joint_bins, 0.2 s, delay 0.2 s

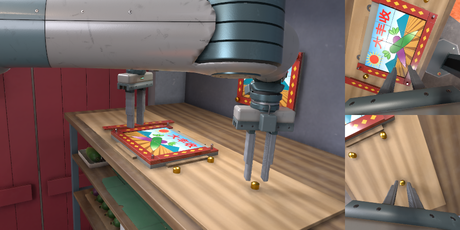R joints 94 40 -103 84 -86 79 -20, 688 -286 44, 0 0 -100, 89 -45 0, 30. L joints 102 33 -108 115 94 -75 21, 535 133 77, 0 0 -100, -85 -52 0, 40. Torso joints 634. Base. Camera 190 -777 350, 46 86 -24, 89 -46 4

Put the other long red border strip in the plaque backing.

128 128 128 128 128 128 128 60 127 141 125 112 129 127 158 80 128 128 128 128
